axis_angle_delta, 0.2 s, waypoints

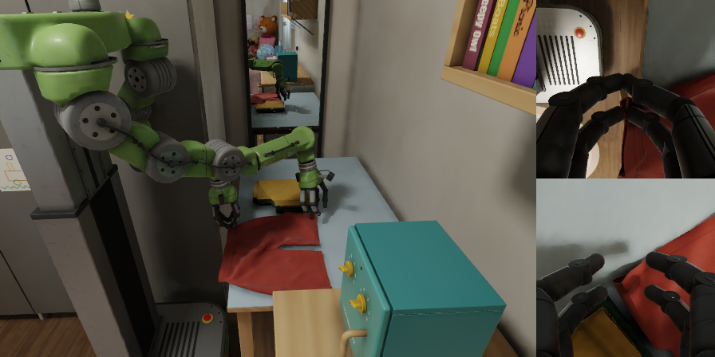R 595 121 813, 22 -16 -96, -58 -81 0, 38, tips 18 -27 147, 18 27 147, -18 27 147, -18 -27 147. L 284 105 782, 11 0 -99, 99 0 11, 0, tips 19 1 146, 18 -8 147, -18 -7 147, -18 8 147. Base. Camera 401 -803 1444, 2 88 -48, 100 -4 -2

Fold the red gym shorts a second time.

right position: -0.1 0.1 -0.5; rotation: -0.91 0.30 0.29 1.0; gripper: 3.8; thumb: 0.0 0.0 0.0; index: 0.0 0.0 0.0; middle: 0.0 0.0 0.0; ring: 0.0 0.0 0.0
left position: 0.0 0.0 0.0; thumb: 0.0 -3.3 -2.6; index: 0.0 4.7 -4.0; middle: 0.0 4.7 -4.0; ring: 0.0 -4.7 -3.9
base: 0.0 0.0 0.0
